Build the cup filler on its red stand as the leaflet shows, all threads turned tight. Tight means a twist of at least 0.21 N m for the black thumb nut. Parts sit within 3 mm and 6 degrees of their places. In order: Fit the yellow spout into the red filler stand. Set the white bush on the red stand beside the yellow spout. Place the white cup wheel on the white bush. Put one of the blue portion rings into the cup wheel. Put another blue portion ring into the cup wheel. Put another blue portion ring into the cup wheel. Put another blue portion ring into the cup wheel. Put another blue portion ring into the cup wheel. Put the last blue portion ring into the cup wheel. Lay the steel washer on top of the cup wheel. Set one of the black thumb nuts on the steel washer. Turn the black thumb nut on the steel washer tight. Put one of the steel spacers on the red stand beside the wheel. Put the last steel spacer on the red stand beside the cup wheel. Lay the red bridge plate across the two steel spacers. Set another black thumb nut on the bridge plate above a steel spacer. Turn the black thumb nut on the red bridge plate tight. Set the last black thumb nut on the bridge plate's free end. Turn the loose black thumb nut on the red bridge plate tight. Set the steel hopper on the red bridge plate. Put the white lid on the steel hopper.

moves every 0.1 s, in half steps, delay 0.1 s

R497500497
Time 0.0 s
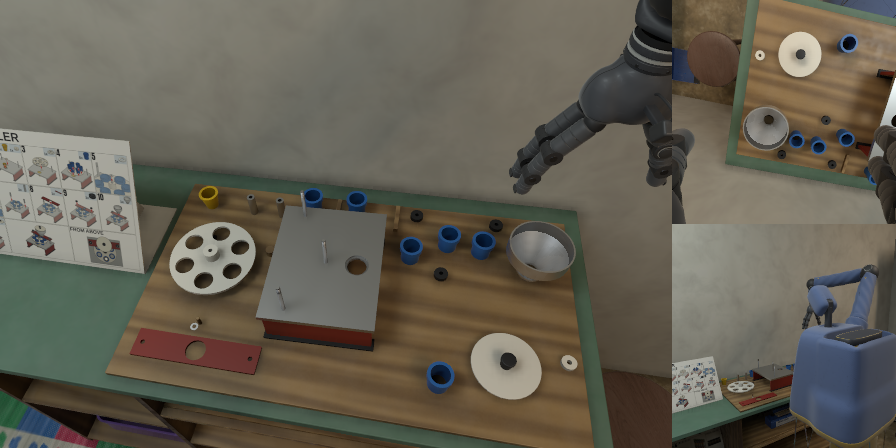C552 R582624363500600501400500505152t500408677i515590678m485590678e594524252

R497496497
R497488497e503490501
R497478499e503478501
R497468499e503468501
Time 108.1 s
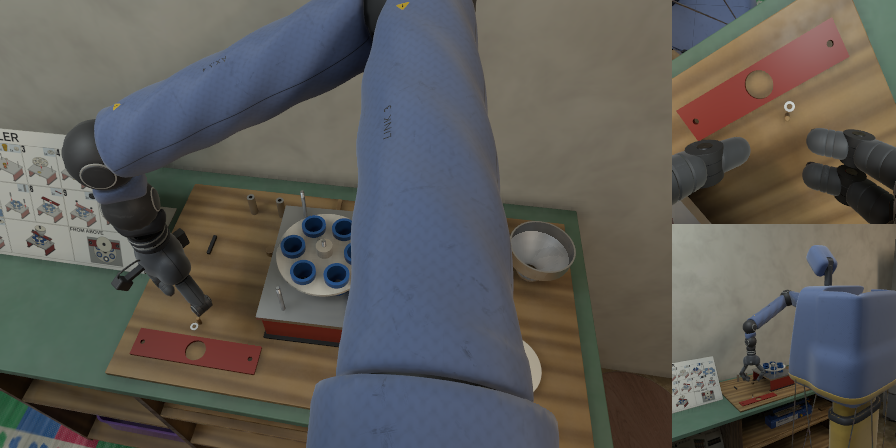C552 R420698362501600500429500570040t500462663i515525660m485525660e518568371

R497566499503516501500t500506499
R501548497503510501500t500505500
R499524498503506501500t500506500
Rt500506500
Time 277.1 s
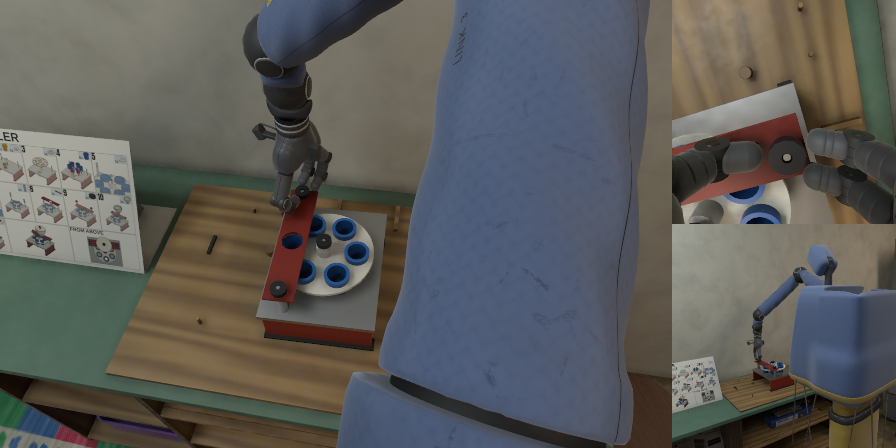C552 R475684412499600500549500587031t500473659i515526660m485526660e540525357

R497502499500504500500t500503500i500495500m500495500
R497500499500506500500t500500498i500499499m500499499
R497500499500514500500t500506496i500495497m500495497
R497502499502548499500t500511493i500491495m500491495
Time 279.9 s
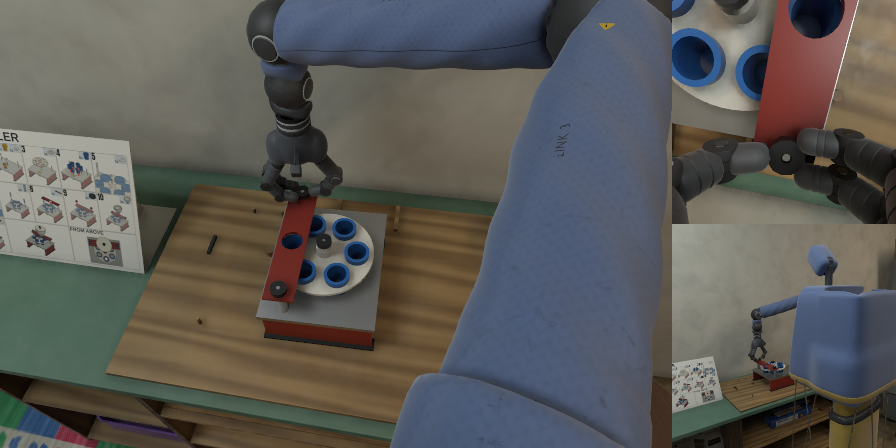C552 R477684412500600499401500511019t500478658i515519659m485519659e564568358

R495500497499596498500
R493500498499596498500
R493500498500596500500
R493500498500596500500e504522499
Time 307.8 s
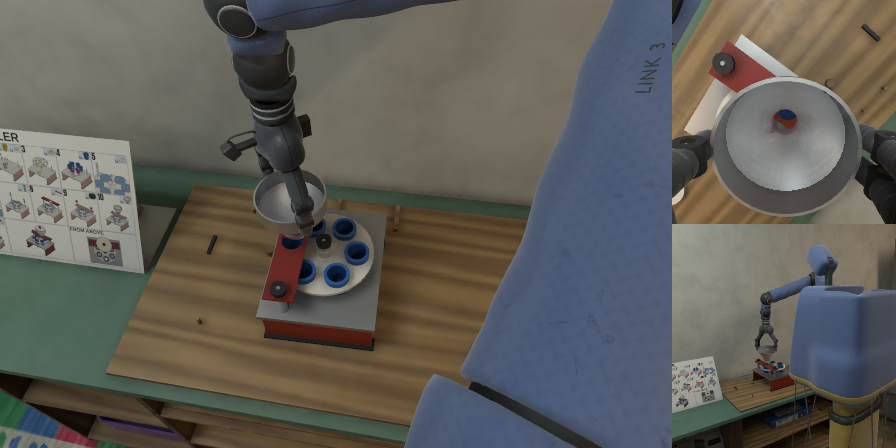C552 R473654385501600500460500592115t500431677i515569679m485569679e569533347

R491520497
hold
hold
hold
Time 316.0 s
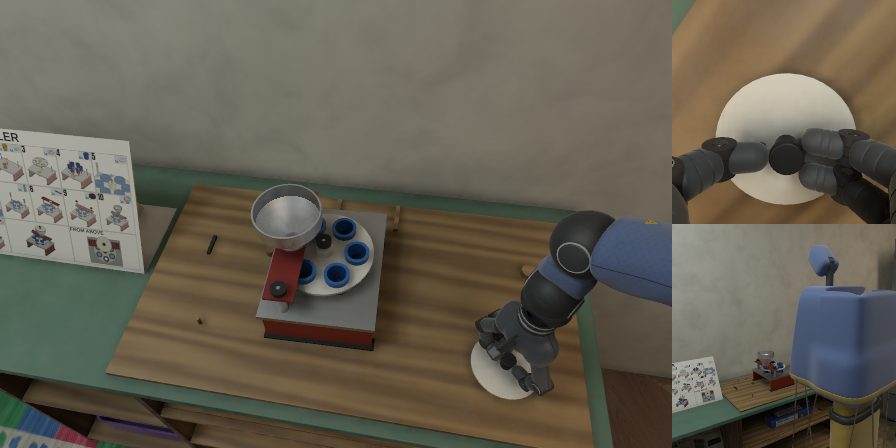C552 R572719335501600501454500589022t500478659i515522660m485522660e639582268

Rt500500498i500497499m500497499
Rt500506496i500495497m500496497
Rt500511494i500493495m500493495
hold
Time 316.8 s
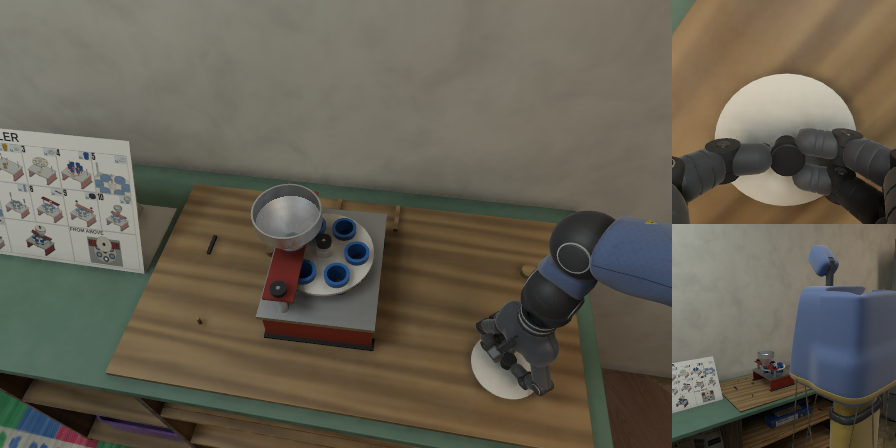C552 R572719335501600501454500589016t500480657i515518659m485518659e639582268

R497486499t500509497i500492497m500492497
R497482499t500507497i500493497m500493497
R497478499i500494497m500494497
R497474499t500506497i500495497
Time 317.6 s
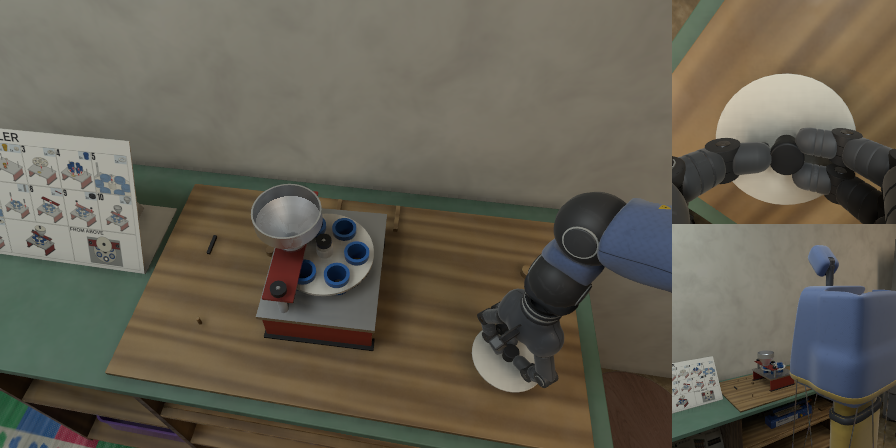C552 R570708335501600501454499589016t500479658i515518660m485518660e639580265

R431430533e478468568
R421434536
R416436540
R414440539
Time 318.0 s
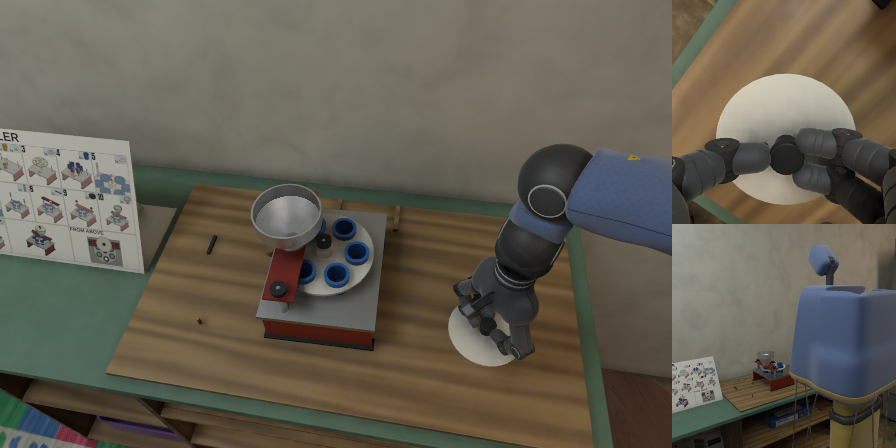C552 R556693343501600501454499589017t500479658i515518660m485518660e635574279

R414442539e455464588
R413442541e453458587
R413442543e451460581
R413444541e446454579
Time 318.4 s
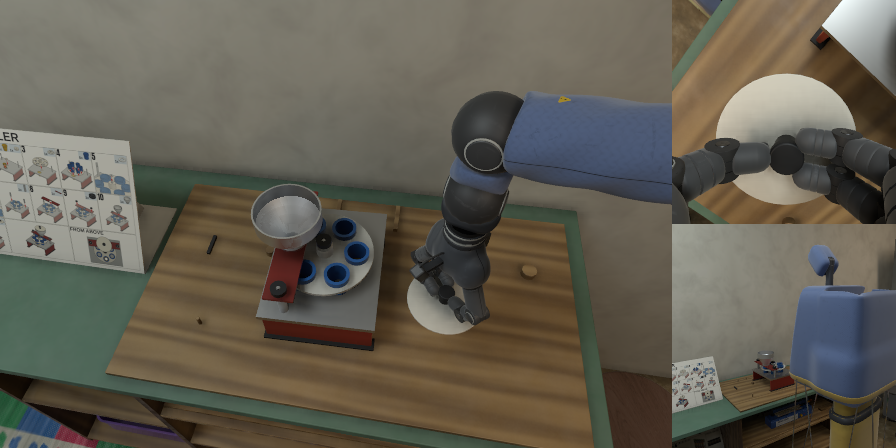C552 R538680352501600501454499589017t500479658i515518660m485518660e626566299

R412444539e433428579
R413442541e423402574
R413442541e424410565
R414442541e428436557
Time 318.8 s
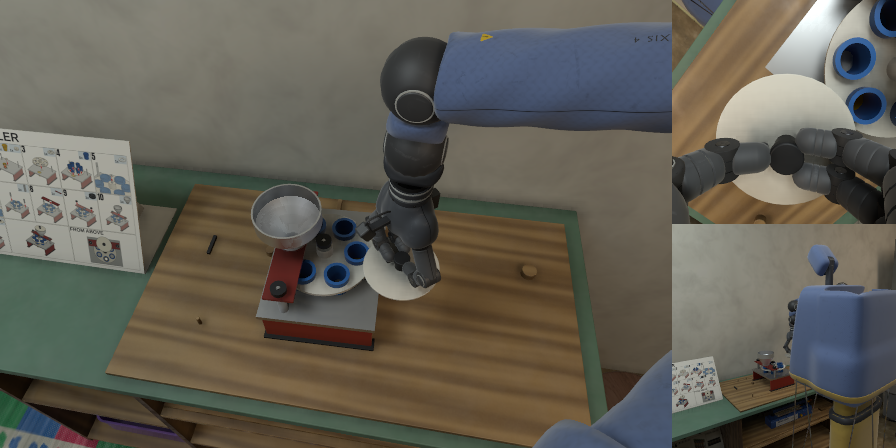C552 R518668361501600501454499589017t500479658i515518660m485518660e610550318

R414444541e424426550
R414444541e422426545
R413442541e423442542
R411446542
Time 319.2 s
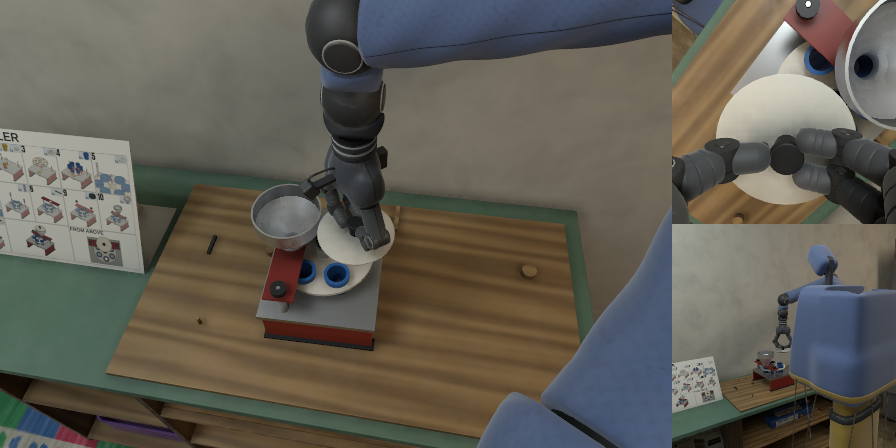C552 R500655371501600501454499589017t500479658i515518660m485518660e593533330

R407456545
R409472543e421480547
R421504536500500500500
R440530528
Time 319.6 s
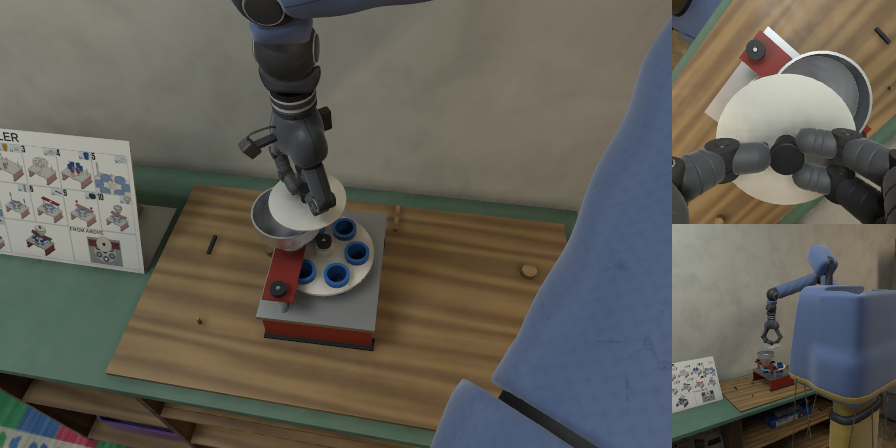C552 R480646380500600501454500589017t500479658i515518660m485518660e575526341

R466542513
R486538502
R497524497
hold
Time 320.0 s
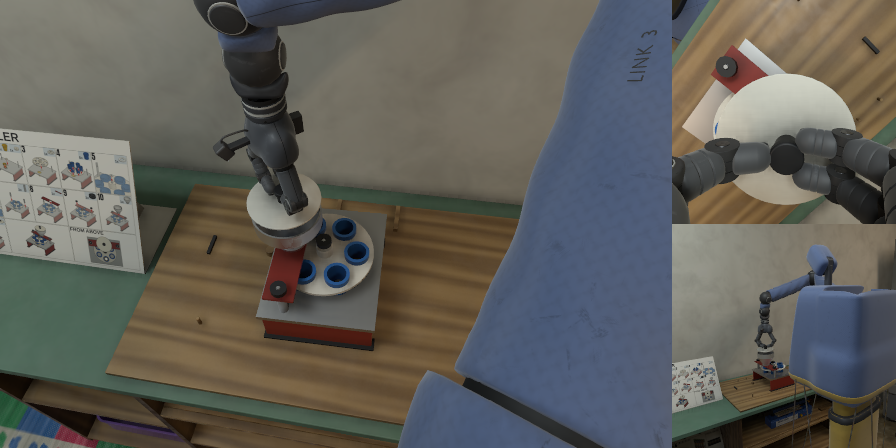C552 R472653384501600500454500589017t500479658i515518660m485518660e567531348

hold
hold
R496506499
R497510499
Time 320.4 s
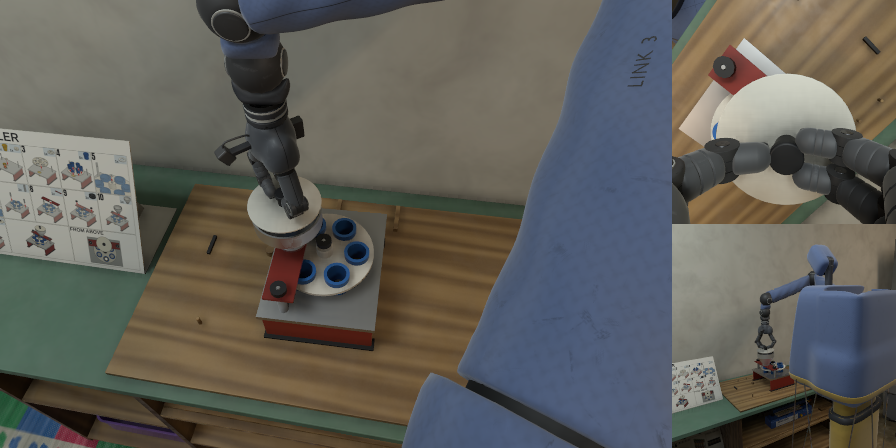C552 R472654384500600501454499589017t500479658i515518660m485518660e567532348

R497510499
R497508499
R497510499
R499510496
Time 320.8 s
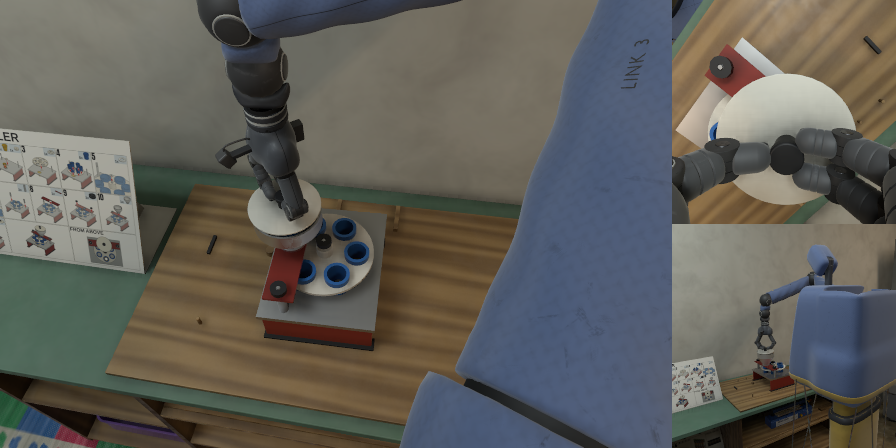C552 R471656384500600501454499589017t500479658i515518660m485518660e567533349

R499508496
R497508499e500500500
R497506499
hold
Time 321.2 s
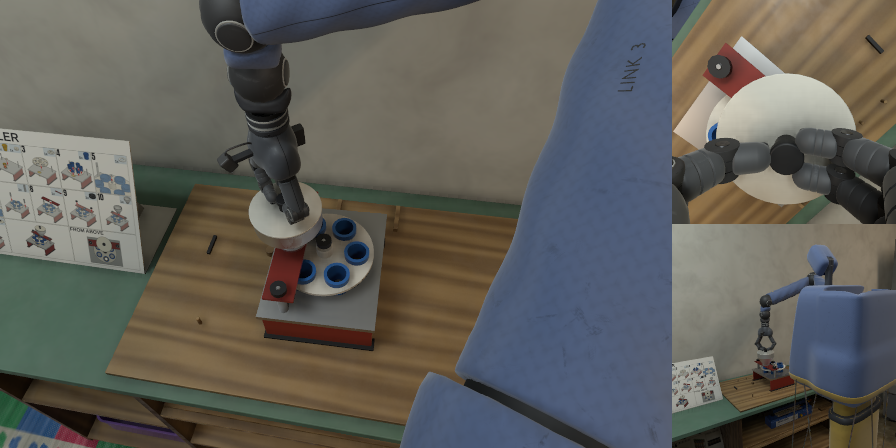C552 R472658384500600501454499589017t500479658i515518660m485518660e567534349

hold
hold
Ri500497499m500497499
R497498497t500501500i500499500m500499500
R497496497t500499500i500501500m500501500
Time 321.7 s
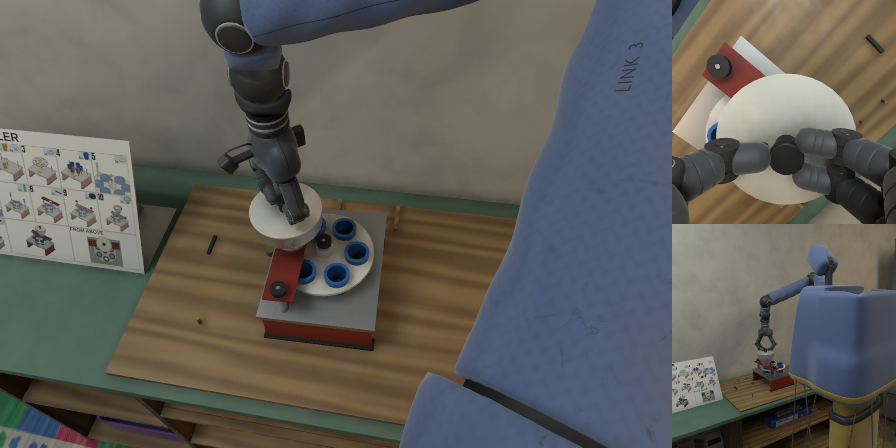C552 R472659384500600501454499589017t500479658i515518660m485518660e566534349

R497494499t500498500i500502500m500502500
R497486499t500497499i500503499m500503499
R497478499t500496500i500504500m500504500
R497466499t500488502i500512500m500512500
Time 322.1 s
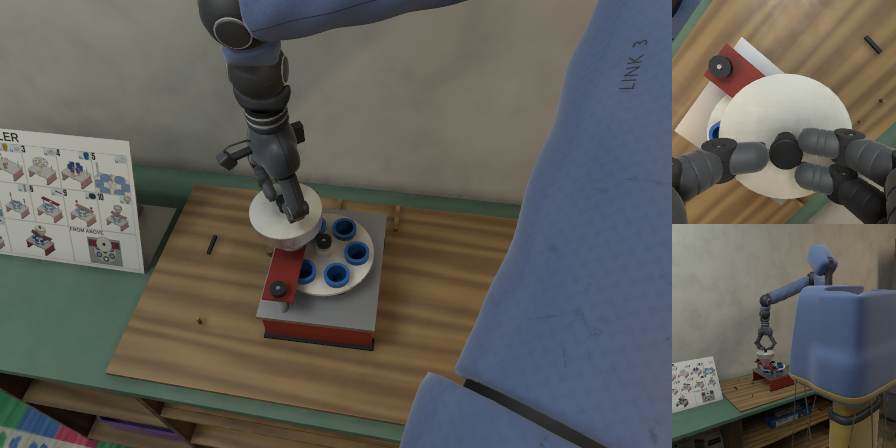C552 R472656384500600501454499589022t500476658i515521660m485520660e567533349

R497458497t500489500i500513500m500513500
R497446497i500510500e503466484
R497438499m500505500e502460480
R497438499t500499500e502462480
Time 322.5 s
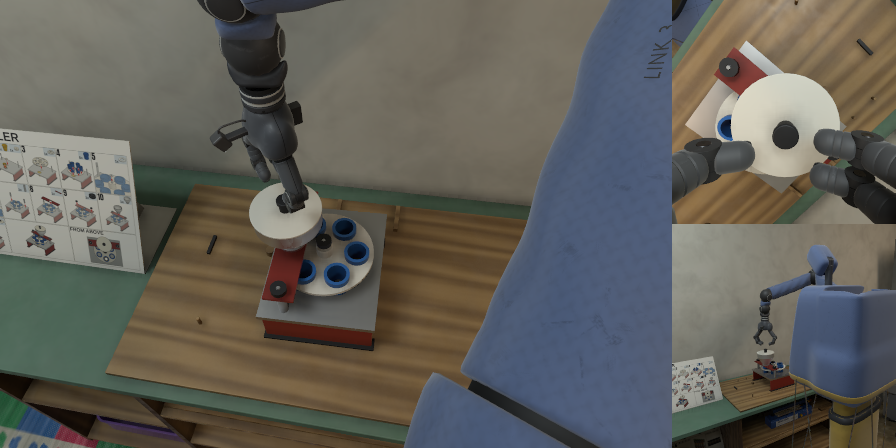C552 R472646384500600501454499589045t500465658i515533660m485533660e567528346

R497444497e501466483
R497454499e494456481
R497464499e487448479
R497480497e491464484
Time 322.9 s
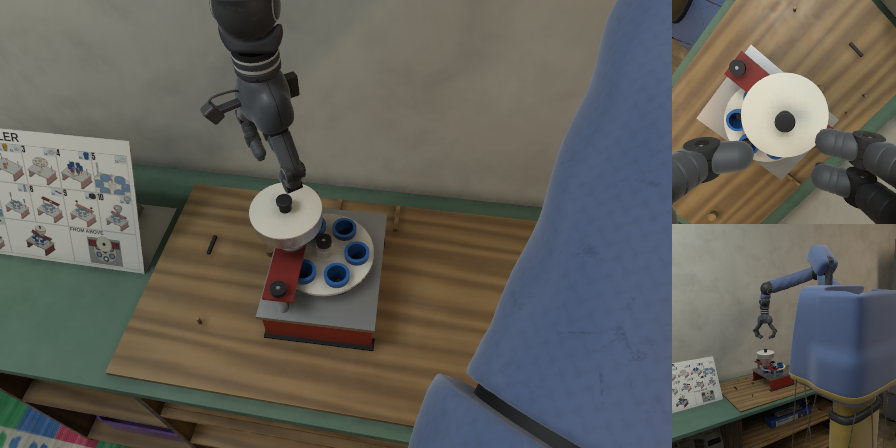C552 R472634385500600501454499589047t500464659i515534660m485534660e567519342

Re498488494
hold
hold
hold
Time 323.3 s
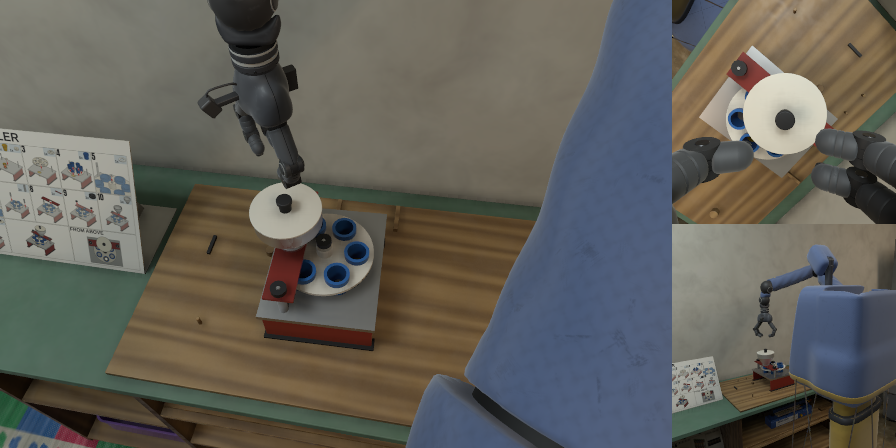C552 R472633384500600501454499589047t500464659i515534660m485534660e566514340

hold
hold
hold
hold
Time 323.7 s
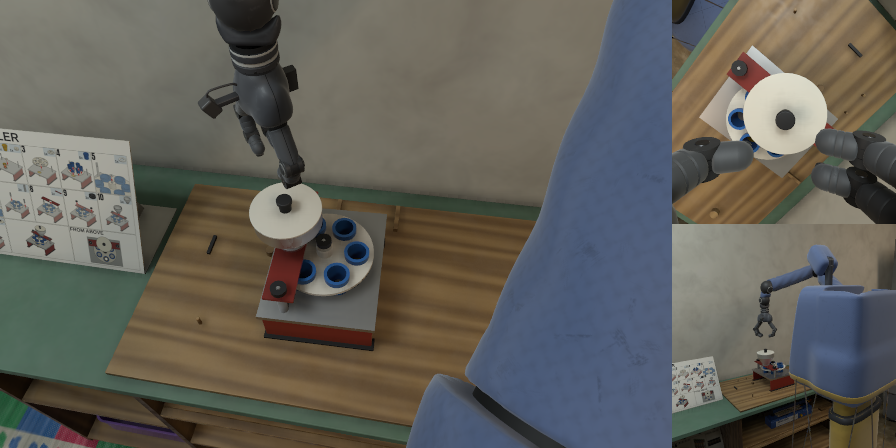C552 R472633384500600501454499589047t500464659i515534660m485534660e566514340

hold
hold
hold
hold
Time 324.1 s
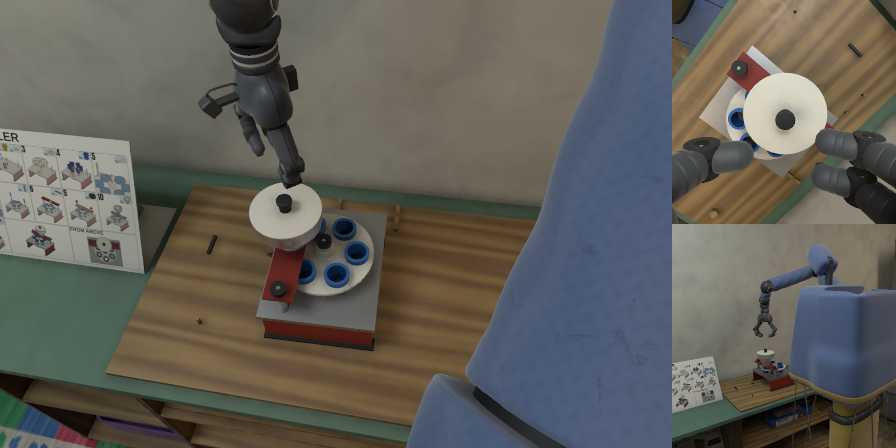C552 R472633384500600501454499589047t500464659i515534660m485534660e566514340

done
